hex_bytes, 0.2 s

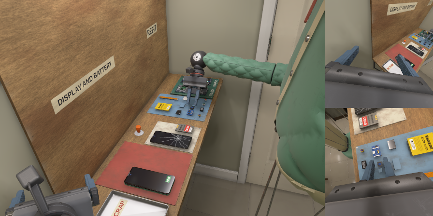R 101 635 1006, -23 77 -60, -93 0 36, 26. L -231 383 318, -41 38 83, 91 13 39, 110. Base. Camera 665, -3 55 84, 100 6 0

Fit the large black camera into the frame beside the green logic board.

7FB7F481E800800800C32800800800800800800000800800800
